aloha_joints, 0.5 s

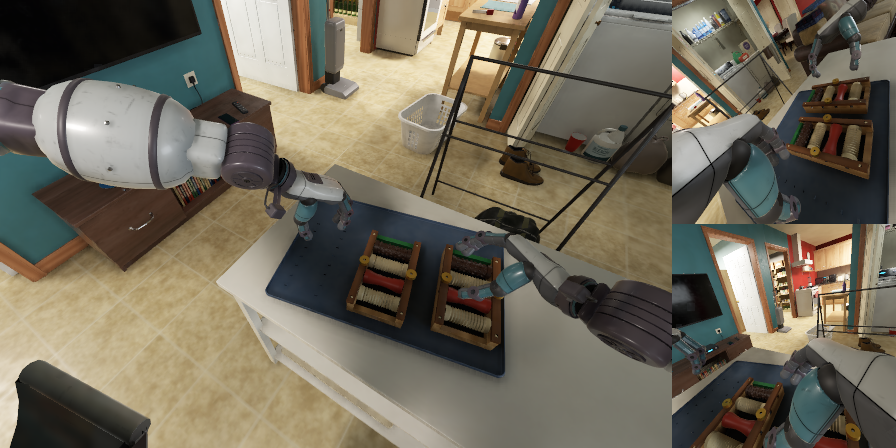R joints 74 69 -81 129 34 -26 89, 562 -109 962, -1 67 -74, 99 11 8, 83, tips 21 6 153, 33 110 155, 9 110 154. L joints 117 69 -118 129 59 -38 33, 560 208 963, 1 -1 -100, -77 64 -1, 60, tips 21 -18 153, 34 -98 155, 9 -98 154. Torso joints 506. Camera 171 28 1472, 61 23 -76, 36 -93 0
[2.044, 1.210, -2.054, 2.252, 1.022, -0.672, 0.573, 0.50, 0.021, -0.018, 0.153, 0.034, -0.098, 0.155, 0.009, -0.098, 0.154, 1.285, 1.213, -1.410, 2.253, 0.594, -0.452, 1.557, 0.70, 0.021, 0.006, 0.153, 0.033, 0.110, 0.155, 0.009, 0.110, 0.154, 0.506]

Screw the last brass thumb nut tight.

done
